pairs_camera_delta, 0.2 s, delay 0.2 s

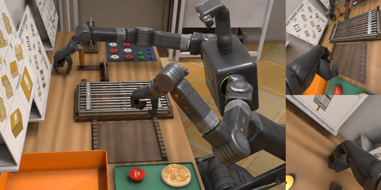R -393 -117 1932, -5 84 54, -99 2 -13, 17, tips 15 24 124, 16 69 126, 6 44 74, -9 40 66, -22 39 60. L 7 61 1379, -5 84 54, 73 40 -55, 11, tips 18 -29 107, 17 -65 108, 6 -44 74, -10 -40 66, -22 -39 59. Base. Camera 1803, 5 -84 -54

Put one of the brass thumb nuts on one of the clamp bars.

R: position x=+0 y=+0 z=+0 grip=-8 thumb thumb_x=+0 thumb_y=+4 thumb_z=+0 index index_x=+0 index_y=-7 index_z=+0 middle middle_x=+0 middle_y=+0 middle_z=+0 ring ring_x=+0 ring_y=-1 ring_z=-1 little little_x=+0 little_y=+0 little_z=-1 | L: position x=+0 y=+0 z=+0 grip=+1 thumb thumb_x=+0 thumb_y=+0 thumb_z=+1 index index_x=+0 index_y=+0 index_z=+0 middle middle_x=+0 middle_y=+0 middle_z=+0 ring ring_x=+0 ring_y=+0 ring_z=+0 little little_x=+0 little_y=+0 little_z=+0 | base forward=+0 left=+0 turn_left=+0.0
